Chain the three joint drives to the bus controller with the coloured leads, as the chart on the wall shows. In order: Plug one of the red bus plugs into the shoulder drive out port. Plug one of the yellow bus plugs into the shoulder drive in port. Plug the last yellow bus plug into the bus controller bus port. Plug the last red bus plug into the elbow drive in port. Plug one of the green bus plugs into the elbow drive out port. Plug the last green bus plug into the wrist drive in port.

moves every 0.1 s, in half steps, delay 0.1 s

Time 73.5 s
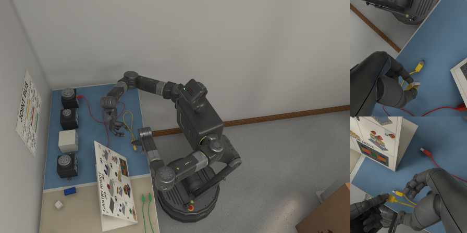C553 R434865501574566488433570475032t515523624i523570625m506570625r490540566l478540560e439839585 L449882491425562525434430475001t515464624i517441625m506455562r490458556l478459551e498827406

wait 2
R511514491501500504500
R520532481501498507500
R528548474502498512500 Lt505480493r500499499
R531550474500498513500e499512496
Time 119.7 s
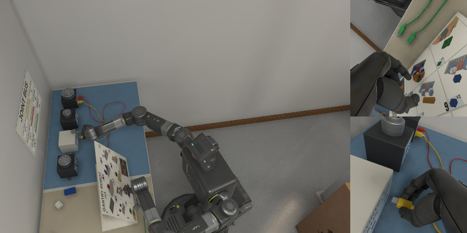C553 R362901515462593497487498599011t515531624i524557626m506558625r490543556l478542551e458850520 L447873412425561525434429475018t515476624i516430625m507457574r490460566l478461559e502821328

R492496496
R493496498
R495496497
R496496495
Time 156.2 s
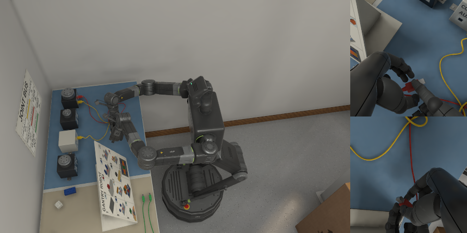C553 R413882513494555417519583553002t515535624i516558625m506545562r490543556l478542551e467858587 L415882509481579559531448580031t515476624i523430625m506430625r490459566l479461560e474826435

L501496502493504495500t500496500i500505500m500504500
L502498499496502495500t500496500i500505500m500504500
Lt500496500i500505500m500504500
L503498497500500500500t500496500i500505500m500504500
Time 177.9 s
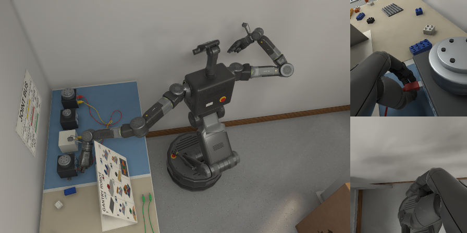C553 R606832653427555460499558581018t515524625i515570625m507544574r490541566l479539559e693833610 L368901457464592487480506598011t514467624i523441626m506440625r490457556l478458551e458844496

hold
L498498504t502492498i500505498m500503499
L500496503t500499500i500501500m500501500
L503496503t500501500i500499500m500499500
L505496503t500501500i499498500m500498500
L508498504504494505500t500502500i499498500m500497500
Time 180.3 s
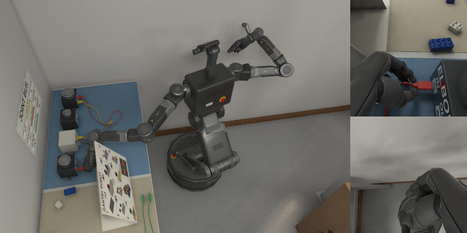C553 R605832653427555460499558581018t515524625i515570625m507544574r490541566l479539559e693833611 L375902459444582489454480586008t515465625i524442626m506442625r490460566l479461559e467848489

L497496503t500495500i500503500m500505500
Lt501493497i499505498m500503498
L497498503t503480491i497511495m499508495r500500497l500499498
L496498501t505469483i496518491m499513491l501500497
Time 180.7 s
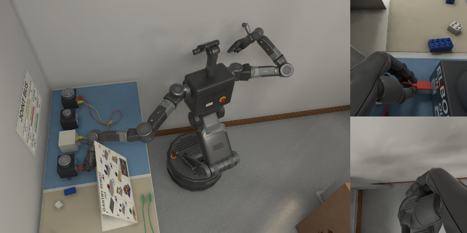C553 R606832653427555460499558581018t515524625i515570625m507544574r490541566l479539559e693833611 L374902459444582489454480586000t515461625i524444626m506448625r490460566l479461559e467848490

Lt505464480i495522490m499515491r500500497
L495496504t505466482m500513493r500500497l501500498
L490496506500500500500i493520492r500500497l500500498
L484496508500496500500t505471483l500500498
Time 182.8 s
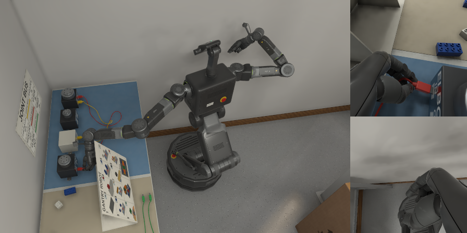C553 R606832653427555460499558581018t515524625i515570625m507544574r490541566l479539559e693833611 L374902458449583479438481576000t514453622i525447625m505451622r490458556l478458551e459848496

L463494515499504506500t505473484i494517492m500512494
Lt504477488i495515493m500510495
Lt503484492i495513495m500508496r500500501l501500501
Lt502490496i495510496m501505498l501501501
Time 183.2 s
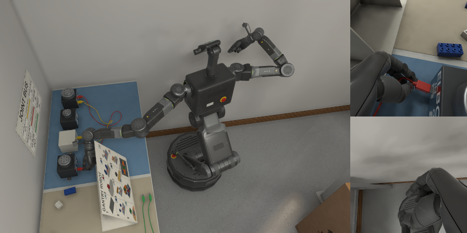C553 R606832653427555459499558581018t515524625i515570625m507544574r490541566l479539559e693833611 L373902459448583478437480575000t514450621i526446626m503452623r490457556l478458551e458847497

Lt502496499i496509497m503501500r500501502l501501502
Lt501502501i498508498m500500501r500501503l500501502
Lm500501500r500501503l500501503
L466498510500506503500t501501500i499510497r500501503
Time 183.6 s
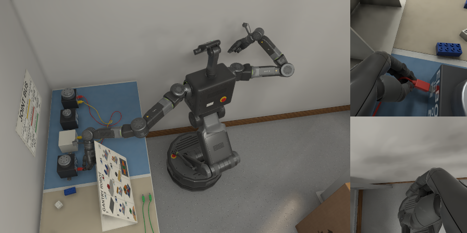C553 R606832653427555460499558581018t515524625i515570625m507544574r490541566l479539559e693833611 L373902459448583478437480575000t515449621i524442627m506450624r490458559l478459553e457847497

L465498511500504503500t501499499i498511496m500502499
L466498513500502503500
L466498513500502503500t502497499i498512496m500503499
L466496513501502504500
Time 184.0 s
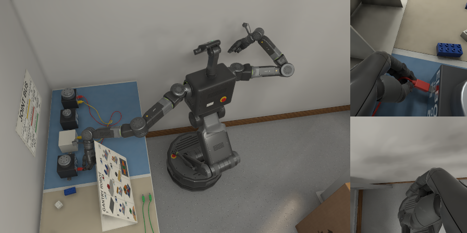C553 R606832653427555460499558581018t515524625i515570625m507544574r490541566l479539559e693833611 L373902459449583477435481574000t515449621i524442627m505450624r490459561l478460555e456847498

L466496513501502504500t502495498i498514495m501505498
L466498513500502503500
Lt502494497i497515495m500506497r500499499
L465496511t502493497
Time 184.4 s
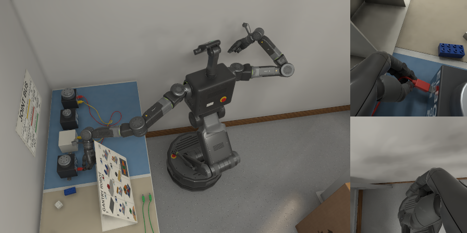C553 R606832653427555460498558581018t515524625i515570625m507544574r490541566l479539559e693833611 L373902460450583475433481572000t515449621i526442627m506450624r490459561l478460555e455847499

Lt502492496i496516494m499507497l501500499
Lt502491496i496517494r500500499
Lt502490495m500508497
Lt502489494i495518494m500508496
Lt502488494l500499499
Lt503487493i495519493m500509495r500500499
Lt503486492
Lt503485492i496520492m500510495r500499499
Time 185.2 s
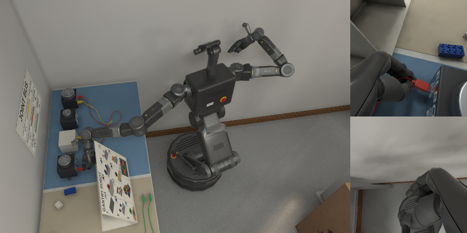C553 R606832653427555460499558581018t515524625i515570625m507544574r490541566l479539559e693833611 L373902460450583475433481571000t515448621i524442627m506450623r490459559l478459553e455847499

Lt503484491
Lt503483490i496521491m500511494r500499499l500500499
hold
Lt505482490i496523491
Lt504482490r500500499
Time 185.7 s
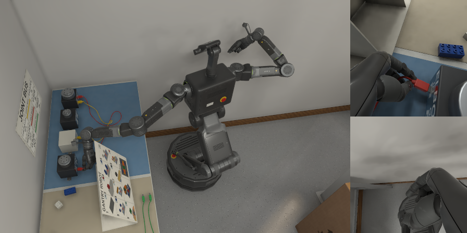C553 R606832653427555460499558581018t515524625i515570625m507544574r490541566l479539559e693833611 L373902460450583475433481571000t514447620i526441627m503454622r490458558l478459553e455847499

Lt504487492
Lt502496497i493519492m501500500
Lt501501501i494516494m501498502
L465496514499508506500t501506503i495514495m501496503r500500501
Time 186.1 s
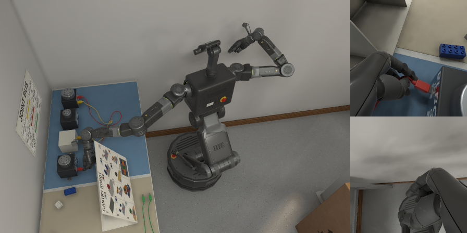C553 R606832653427555460499558581018t515524625i515570625m507544574r490541566l479539559e693833611 L373902459450583475432481571000t516437615i526443627m505460619r490458557l478459552e455847500

L467496514499506506500t500507504m501495503l501500501e491508508
Lt499512506i497512496m501493504r500501502l501500502
L466496515500504503500t499515507i498510497m501491505r500501503l501501503
L466496515500504503500
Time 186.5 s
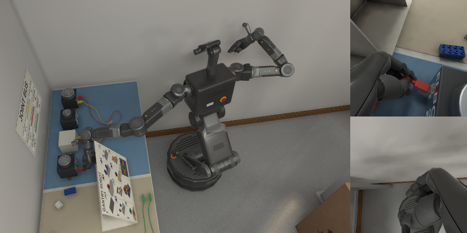C553 R606832653427555460498558581018t515524625i515570625m507544574r490541566l479539559e693833611 L373902459450583475432480570000t517437615i525442627m505460619r490458559l479459553e455848500

L466496515500504503500r500501502l500501502
Lr500500502
L465496514500506503500l500500501
hold
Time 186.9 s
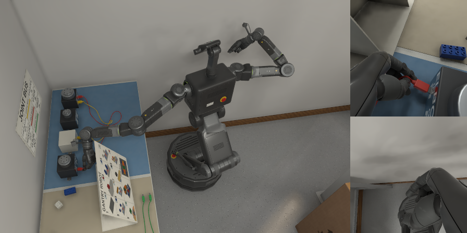C553 R606832653427555460499558581018t515524625i515570625m507544574r490541566l479539559e693833611 L373902459451583473430481569000t517437615i525441627m505460619r490459562l479460556e453848501

hold
hold
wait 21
L467498514
L476498512
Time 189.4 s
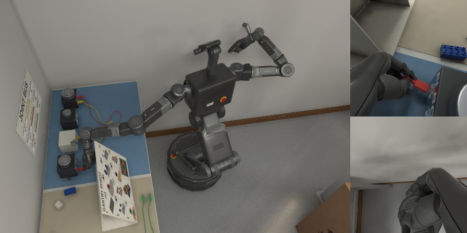C553 R606832653427555460499558581018t515524625i515570625m507544574r490541566l479539559e693833611 L372902459451583473429481568000t517437615i525441627m505460619r490459562l479460556e453848501

L486496509
L495496504
L501496502t499513506m501493504
L500496503t499512506i497512497
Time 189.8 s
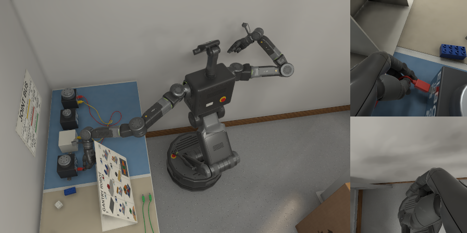C553 R606832653427555460499558581018t515524625i515570625m507544574r490541566l479539559e693833611 L373902460450583474431480569000t517439616i526442627m505458620r490459562l479460556e455848499

Lt499510505i497512496m501495503r500500499
Lt499509505i496512496l500500499
Lt499507504m500496503
Lt499506503i496513495m500496502
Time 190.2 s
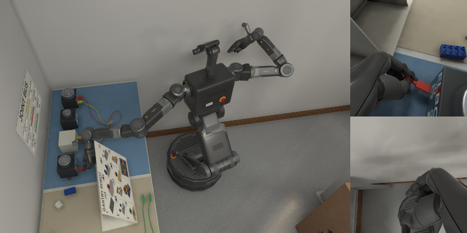C553 R606832653427555460499558581018t515524625i515570625m507544574r490541566l479539559e693833610 L373902459449582475432480570000t517439616i526443627m505459620r490459562l479460556e457848497

L501498502500500500500t499505503r499500499
Lt500504502i496514495m500497501
Lt500503502l500500499
Lt500501501i496513495m500497501r500500499
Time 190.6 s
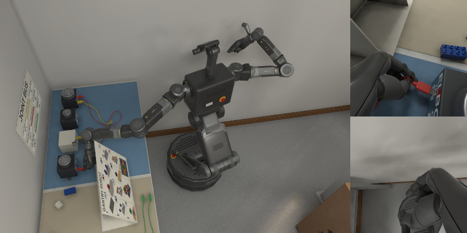C553 R605832653427555460499558581018t515524625i515570625m507544574r490541566l479539559e693833610 L374902459450583475431480570000t516440617i525445626m505459620r490459561l478460555e457848497

L501496502m500498501
Lt501499500i496514495l501499499
L500496503t501499499i495514495r500499499
Lt501498499m500499501
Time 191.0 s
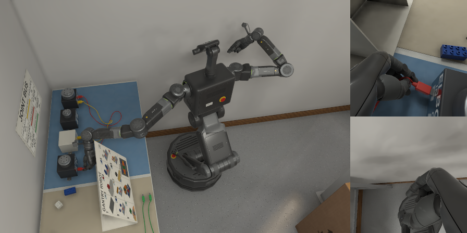C553 R605832653427555460499558581018t515524625i515570625m507544574r490541566l479539559e693833610 L374902459450583475431480570000t516440617i526446626m505460619r490459560l478460554e457848497

Lt501497498i495514494
L499494506t501499499i496512495m500497501
L496494508t500512504i499501499m500489504r500500502l500500502
L496494508498502501500t499526508i499492500m501483505l500500503
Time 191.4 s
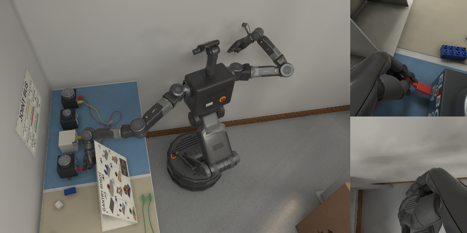C553 R606832653427555460499558581018t515524625i515570625m507544574r490541566l479539559e693833610 L374902459450582474431480570000t516440616i525447626m505460619r490458560l479459554e457848497

Lt500528508i500489500m501478506r500503504l500502505
L498496504t499535508i501489500r500502504
Lt499541510i501491501m501479508
Lt499545510m501481508r500500502
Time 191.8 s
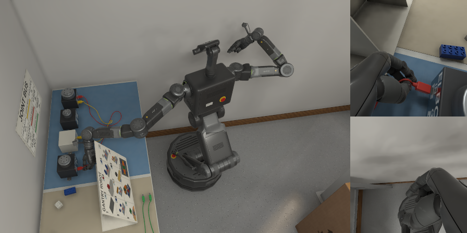C553 R606832653427555460499558581018t515524625i515570625m507544574r490541566l479539559e693833610 L374901459449582474432480570000t517446616i525440625m505452618r490460564l478461559e457848497

Lt499544507i498499500
Lt503524502
Lt500494500i499500500
Lt500482500
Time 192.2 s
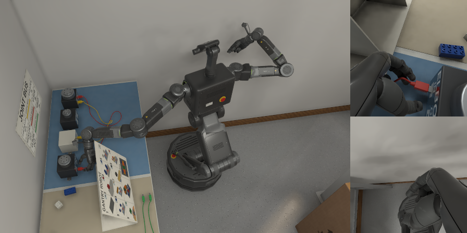C553 R605832653427555460499558581018t515524625i515570625m507544574r490541566l479539559e693833610 L373902460449582475432480571040t515491625i523436625m506436625r490460565l478461559e457848497

Lt500481499
L504496502
hold
L503498503500502500500
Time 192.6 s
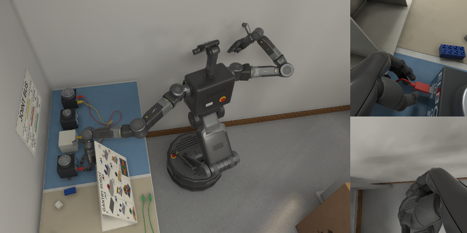C553 R606832653427555460499558581018t515524625i515570625m507544574r490541566l479539559e693833610 L373901460449582475432480571021t515472625i524436626m506436625r490460565l478461559e457848497

L504498502500508500500
L506498501500514500500
L509496498500518500500
L508496501500518500500
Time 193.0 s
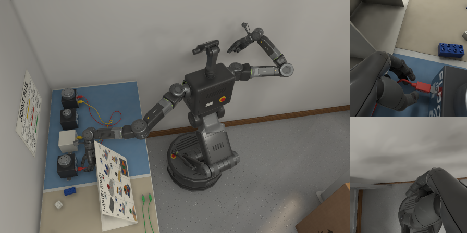C553 R605832653427555460499558581018t515524625i515570625m507544574r490541566l479539559e693833610 L374902460447582478437480575020t515471624i524436626m506436625r490460565l478461559e460848495

L507498502500516500500
L503498503500512500500
hold
hold
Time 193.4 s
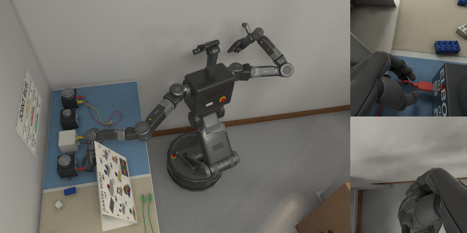C553 R606832653427555460499558581018t515524625i515570625m507544574r490541566l479539559e693833610 L375902460446582483445480581020t515471624i524436626m506436625r490460565l478461559e464848492

hold
Lt500496500i500506500m500504500
hold
L498498501t500496500i500506500m500504500
Lt499495500i500507500m500505500
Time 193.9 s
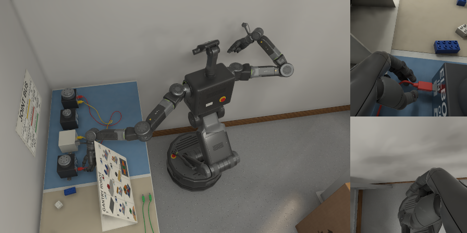C553 R605832653427555460499558581018t515524625i515570625m507544574r490541566l479539559e693833610 L375902460446582483445480581014t516469625i524440626m506439625r490460565l478461559e464848491

L497498503t499495500i500506500
Lt500495500i500507499m500505500
L497496503t500495500i500504499m500505500
Lt500499500i499502499m500505500
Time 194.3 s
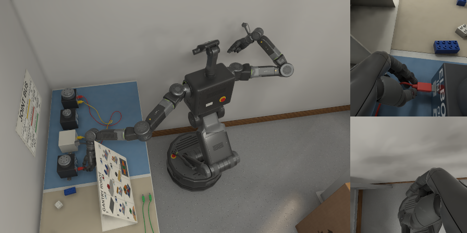C553 R605832653427555460499558581018t515524625i515570625m507544574r490541566l479539559e693833610 L375902459446582483444480581003t515464625i525446626m506445625r490460565l478461559e464848492

L495496504t501498499i499503499m500500499
L495498504t502485494i497510496m500504496r500499499l501500499
L495498504t504471487i496516493m499510493r500500497l501500497
L494498502t506464480i494521490m499514491
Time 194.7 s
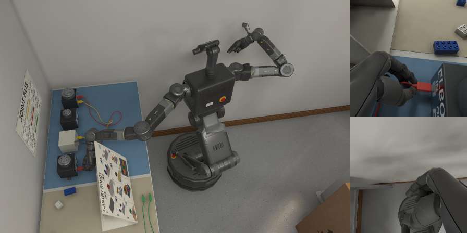C553 R606832653427555460499558581018t515524625i515570625m507544574r490541566l479539559e693833610 L374902459446582483444480581000t514461624i524446626m506449623r490460565l479461559e463847492

L493498504t506466482m499512494r500500497
L490498506500500503500t506468482r500500497l501499497
L486498509500498503500t506470483m500510495
L484498508t506469482m500511494r500500497
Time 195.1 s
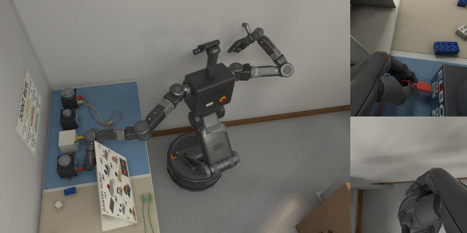C553 R606832653427555460499558581018t515524625i515570625m507544574r490541566l479539559e693833610 L374902459446582482443480580000t514456622i526446626m505452622r490460561l479461555e463847493

Lt506469483r500499497l500500498
hold
hold
L484500508500496503500r499499498l500499499
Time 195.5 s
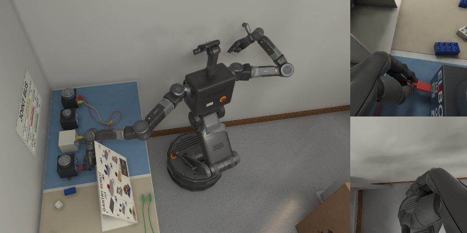C553 R606832653427555460499558581018t515524625i515570625m507544574r490541566l479539559e693833611 L374902459446582481442480579000t514455622i526445626m504452622r490459558l479460553e462847493

L483498511500490503500
L482498513500484500500e472506526
L482500513500482500500t506471483r500498499l500499499
L483502514501484502500
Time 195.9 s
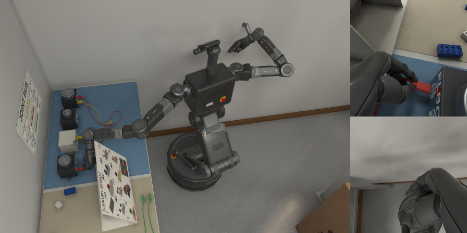C553 R606832653427555460499558581018t515524625i515570625m507544574r490541566l479539559e693833611 L373901459448582476435480573000t514454622i527445627m504452622r490459557l478459552e459848496

L483500511500488503500
hold
L486498509
hold
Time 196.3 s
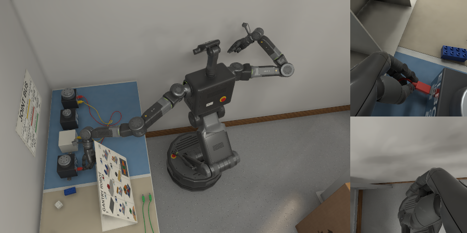C553 R606832653427555460499558581018t515524625i515570625m507544574r490541566l479539559e693833610 L373902460450582471429480567000t514453622i527445626m504452622r490457556l478458551e455848499

hold
L484498508
L481498508
L479498509
